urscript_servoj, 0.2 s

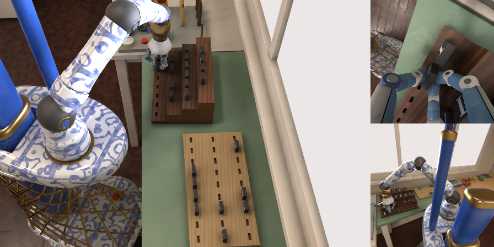R joints -60 49 24 88 -19 50 71, 175 501 53, -6 -3 -100, 94 32 -7, 7, tips 0 -16 146, 6 7 143, -6 7 143. Torso joints 519. Base. Camera 638 -535 1218, -19 55 -81, 94 33 1
servoj([-1.0444, 0.8519, 0.4113, 1.5386, -0.3364, 0.8699, 1.2315])
rq_move(242)
set_thumb([0.000, -0.016, 0.146])
set_index([0.006, 0.007, 0.143])
set_middle([-0.006, 0.007, 0.143])
set_torso([0.519])
set_base([0.000, 0.000, 0.0000])

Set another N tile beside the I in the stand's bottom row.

servoj([-1.0462, 0.8582, 0.4087, 1.5386, -0.3384, 0.8630, 1.2326])
rq_move(255)
set_thumb([0.000, -0.004, 0.140])
set_index([0.000, -0.001, 0.139])
set_middle([-0.001, -0.001, 0.139])
